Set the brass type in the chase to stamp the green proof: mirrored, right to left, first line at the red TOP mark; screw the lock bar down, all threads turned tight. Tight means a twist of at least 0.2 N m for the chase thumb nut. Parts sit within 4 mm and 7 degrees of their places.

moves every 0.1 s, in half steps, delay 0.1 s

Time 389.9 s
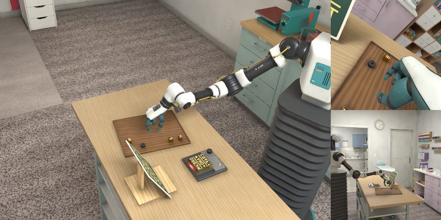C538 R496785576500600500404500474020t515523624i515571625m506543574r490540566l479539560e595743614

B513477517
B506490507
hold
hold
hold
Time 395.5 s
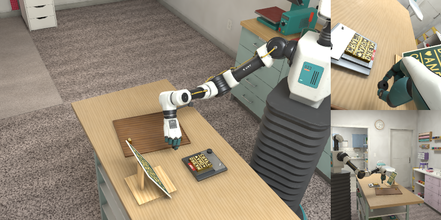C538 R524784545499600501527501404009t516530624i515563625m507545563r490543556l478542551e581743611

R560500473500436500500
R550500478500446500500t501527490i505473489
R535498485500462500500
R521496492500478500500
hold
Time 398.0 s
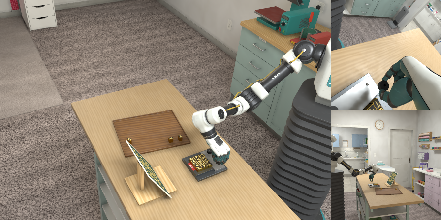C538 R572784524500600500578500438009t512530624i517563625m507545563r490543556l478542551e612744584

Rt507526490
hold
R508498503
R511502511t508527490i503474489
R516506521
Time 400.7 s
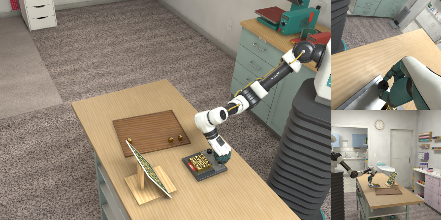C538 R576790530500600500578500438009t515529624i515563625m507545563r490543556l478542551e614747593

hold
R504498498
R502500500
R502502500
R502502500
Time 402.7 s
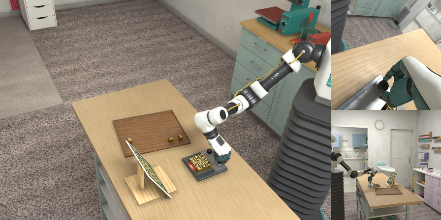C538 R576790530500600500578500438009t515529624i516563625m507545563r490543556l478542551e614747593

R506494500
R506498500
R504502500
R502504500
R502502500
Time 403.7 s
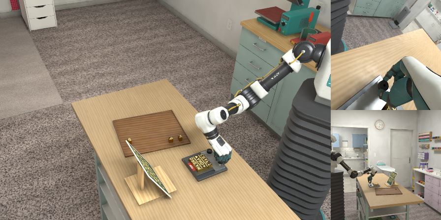C538 R576790530500600500578500438009t515529624i516563625m507545563r490543556l478542551e615748593

R498494500
R498498500
R500502500
R502502500
R504502500
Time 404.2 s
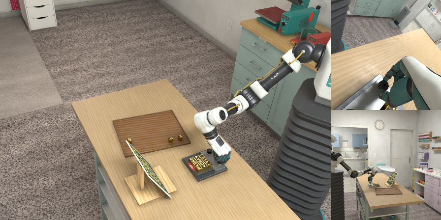C538 R575790530500600500578500438009t515529624i516563625m507545563r490543556l478542551e614747593

hold
hold
R504498500
R504496500
R504490500
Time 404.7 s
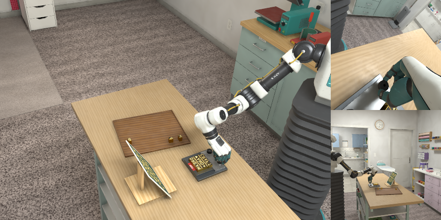C538 R575790530500600500578500438009t515529624i516563625m507545563r490543556l478542551e614747593

R502484498
R493480492
R485478485
R480480479
R483486481
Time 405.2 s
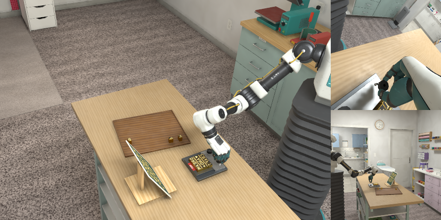C538 R573787528500600500578500438009t515529624i516563625m507545563r490543556l478542551e613746590

R489490489500500502500
hold
hold
hold
hold
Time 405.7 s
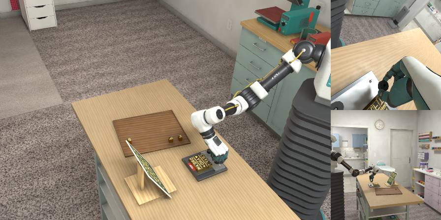C538 R571786525499600500578500438009t515529624i516563625m507545563r490543556l478542551e612744586

R508498505
R515502509
R523504516
R528506520
R521508516
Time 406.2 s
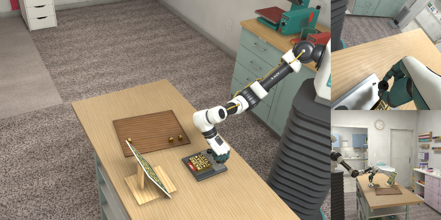C538 R574787528499600500578501438009t515529624i516563625m507545563r490543556l478542551e613746589

R515508509
R508506503
R504504500
R502502500
hold
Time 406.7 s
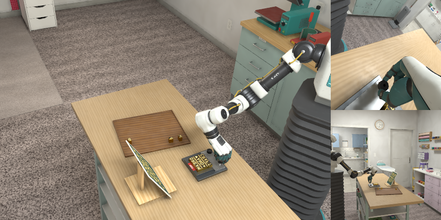C538 R576789529499600500578500438009t515529624i516563625m507545563r490543556l478542551e615748593

hold
R504498502
R504500500
R504502500
R502502500
R502502502
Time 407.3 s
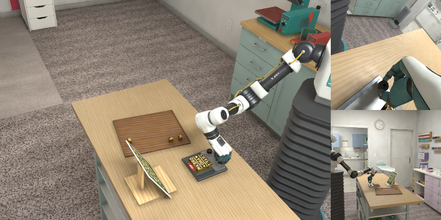C538 R576790529499600500578500438009t515529624i516563625m507545563r490543556l478542551e615748593

R502502500
R502502502
hold
R502498502
R502498502500500500500
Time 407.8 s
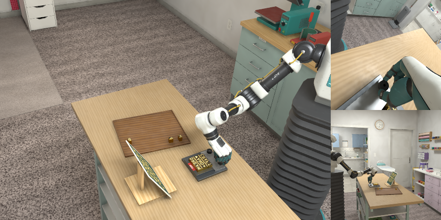C538 R576791529499600500578500438009t515530624i516563625m507545563r490543556l478542551e615748593

hold
hold
R502500500
R502502500
R502502500
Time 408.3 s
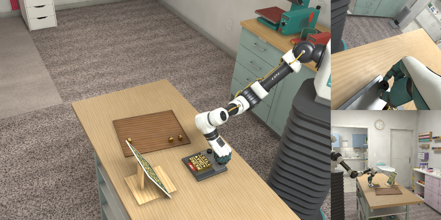C538 R576792529500600500578500438009t514530624i516563625m507545563r490543556l478542551e615748593

R502500500500510500500
R502498502500530500500
R502498502500556500500
R502498502500584500500
R502498502500602500500
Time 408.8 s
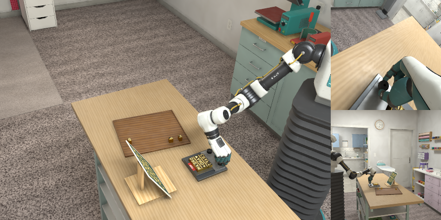C538 R576792529500600500558500419009t514530624i516563625m507545563r490543556l478542551e616749599

R502498502500608500500
R502498502500608500500
R502498502498608500500
R502498502498610500500
R502496502500610502500
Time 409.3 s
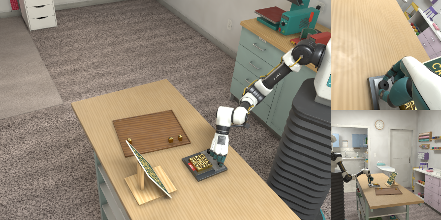C538 R576792529501600499468500405009t514530624i516564625m507545563r490543556l478542551e628757614

R502498502502610502500
R502498502502610500500
R502496502502596500500
R502496502502576500500
R502496502502546502500
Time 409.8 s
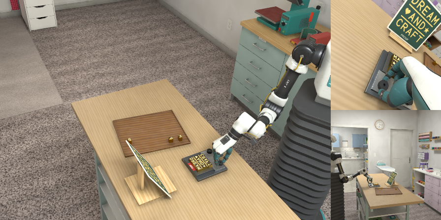C538 R576792529500600499406500466009t515530624i516564625m507545563r490543556l478542551e649767597

R502496502502520502500
hold
hold
Rt503521493i503480492
Rt501507498i501493498
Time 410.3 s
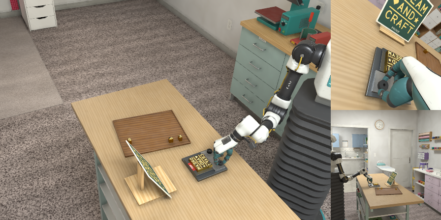C538 R576793529499600500402499480009t515530624i516564625m507545563r490543556l478542551e652767591

Rt500499500i500501500
Rt499497500i500503500
Rt499495500i500505500
Rt499493500i500507500m500499505r500498504l500498504
Rt499495500i499505500m500498507l500499503
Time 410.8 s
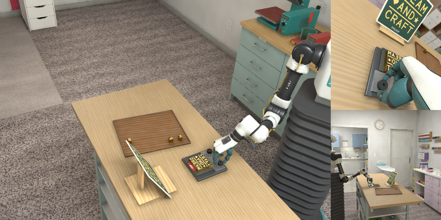C538 R576792529499600500402499480016t515526624i516568625m507545563r490543556l478542551e652767591

Rt500498500i499502500m500499509r500498507l501498506
R506498500r500500504l501499503
R517498511m500501504r500500504l500500502
R530500524r500500502l500500502
R532500526r500500502
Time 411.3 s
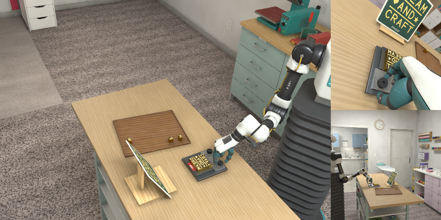C538 R578793531499600500402499480021t515522624i515573626m507543573r490541563l478540556e653767592

R530500520r500500502
R533498510i501493499m500500501l500500502
R538498499i501492499r500499501
R535498485500500498500i501493499r500499501
R524498478i500497500
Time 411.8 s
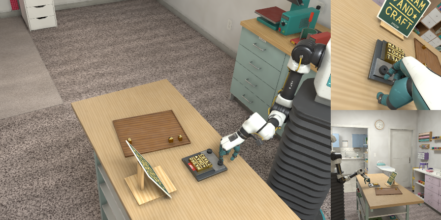C538 R586793534499600500402499480019t515522624i515570625m507544574r490541566l478540559e661769595

R508498475i500501500
R496498474
R482498475i500502500
R472496480i500503501
R469498490i499506501
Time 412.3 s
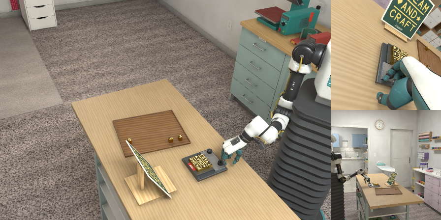C538 R585793528500600500402500480017t515522624i516565624m507544574r490540566l478540559e663768589

R472498502i499510502
R475498516i498513502
R478498526i497515502
R487500537502502502500i497516502
R497500542i495512501
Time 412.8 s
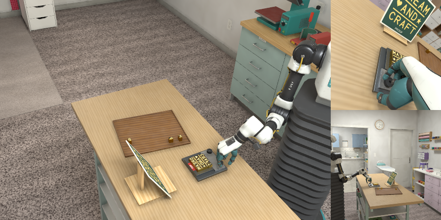C538 R580792528500600499402500479021t515523624i517574626m507544574r490540566l478540559e656767590

R515498533i497501500
R523496518i498498500
R533496506i501493499
R536496495i502492499
R531498488i502492499
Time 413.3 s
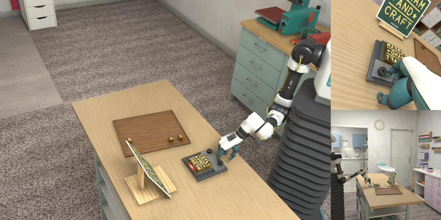C538 R584793534500600500402500480023t515522624i513577626m507544574r490540566l478540559e659769596

R523498480i502494500
R510498473
R496498472i500499500
R482498475
R473498482i499502500
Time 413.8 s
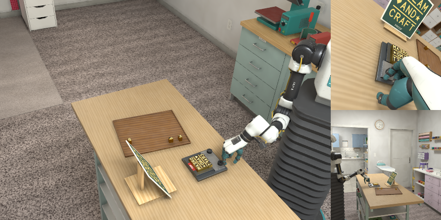C538 R587793529500600500402500480019t515522624i516569625m507544574r490540566l478540559e664768590

R471498492
R472498502i499509501
R473498516i498512502
R478498526i497515502
R487498535i496516502
